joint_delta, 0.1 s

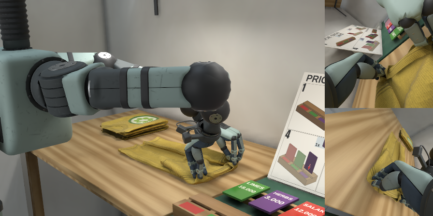R joints 100 68 71 117 54 -14 -118, 399 -236 27, -2 -12 -99, 20 97 -13, 0, tips 11 30 105, 18 42 105, 4 44 107, -11 38 102. L joints 89 -12 65 53 15 -13 -83, 536 -237 28, 8 -25 -97, -26 93 -26, 0, tips 12 -37 105, 19 -44 106, 2 -42 105, -10 -38 102. Torso joints 673. Base. Camera -318 -1037 465, 59 77 -23, 78 -62 -5

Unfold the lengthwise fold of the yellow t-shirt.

R500504496495503501494499t508539477i497477487m500485491r500500500 L490491499484495500502500t507462475i496525487m502512493r500499500 B500500500
